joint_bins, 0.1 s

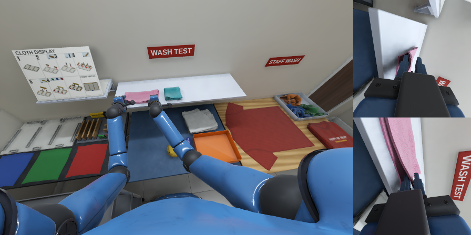R joints -31 31 76 -33 -46 -56, 745 80 1191, 92 9 -37, 37 4 93, 14. L joints 8 21 93 8 -46 82, 753 292 1191, 93 4 -38, 38 2 93, 22. Torso joints 842. Base. Head -6 52. Camera 105 -8 1761, 61 -7 -79, -11 -99 0

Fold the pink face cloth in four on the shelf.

129 126 131 130 127 126 55 130 128 128 130 127 126 67 128 128 128 128 128 128
